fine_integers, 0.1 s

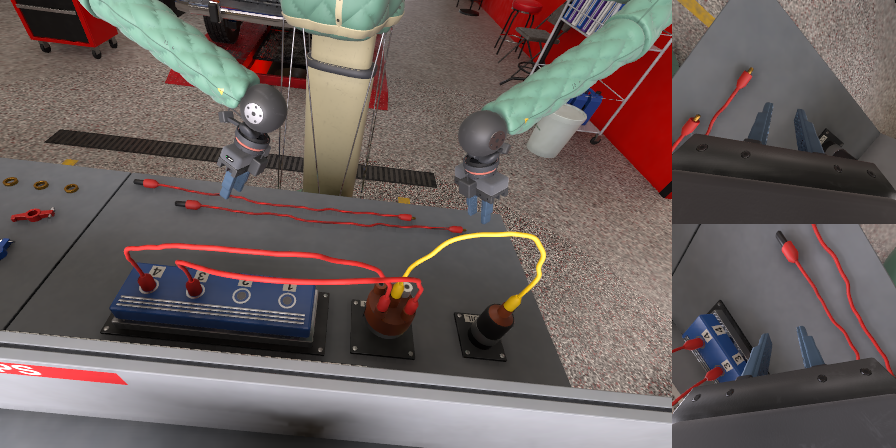R 723 -18 138, 19 -34 -92, -96 15 -26, 36. L 577 541 131, 1 35 -94, 74 63 24, 31. Base. Camera 1222 322 642, -68 -13 -72, -28 96 10
72311,-1802,13826,19155,-23260,6060,3636,57728,54081,13148,-12007,-27062,-4960,3138,0,0,0

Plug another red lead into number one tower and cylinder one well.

71566,-5615,11990,19583,-21247,6603,3636,56249,53764,11620,-12794,-25343,-5127,3138,-4,1,-1
